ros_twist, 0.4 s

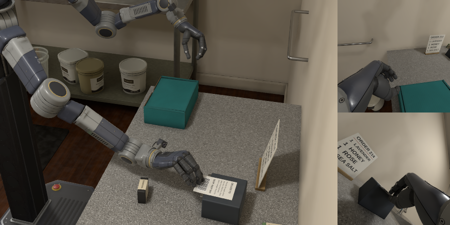R 762 -359 81, 79 -36 -50, 53 -3 85, 0, tips 15 39 124, 21 54 126, 4 52 125, -13 47 121, -28 49 110. L 612 230 173, 10 -57 -81, -99 -17 -1, 20, tips 15 -29 124, 21 -64 125, 4 -64 125, -13 -65 122, -28 -67 109. Base. Camera 948 -1370 1031, -22 79 -57, 96 26 0

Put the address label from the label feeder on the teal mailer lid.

right_twist: {linear: {x: 0.008, y: 0.003, z: 0.035}, angular: {x: 0.00, y: 0.00, z: 0.00}}
right_gripper: {position: 0.000}
right_thumb: {thumb_x: 0.000, thumb_y: 0.000, thumb_z: 0.000}
right_index: {index_x: 0.000, index_y: 0.000, index_z: 0.000}
right_middle: {middle_x: 0.000, middle_y: 0.000, middle_z: 0.000}
right_ring: {ring_x: 0.000, ring_y: 0.000, ring_z: 0.000}
right_little: {little_x: 0.000, little_y: 0.000, little_z: 0.000}
left_twist: {linear: {x: 0.000, y: 0.000, z: 0.000}, angular: {x: 0.00, y: 0.00, z: 0.00}}
left_gripper: {position: 0.019}
left_thumb: {thumb_x: 0.000, thumb_y: 0.000, thumb_z: 0.000}
left_index: {index_x: 0.000, index_y: 0.000, index_z: 0.000}
left_middle: {middle_x: 0.000, middle_y: 0.000, middle_z: 0.000}
left_ring: {ring_x: 0.000, ring_y: 0.000, ring_z: 0.000}
left_little: {little_x: 0.000, little_y: 0.000, little_z: 0.000}
cmd_vel: {linear: {x: 0.000, y: 0.000}, angular: {z: 0.000}}
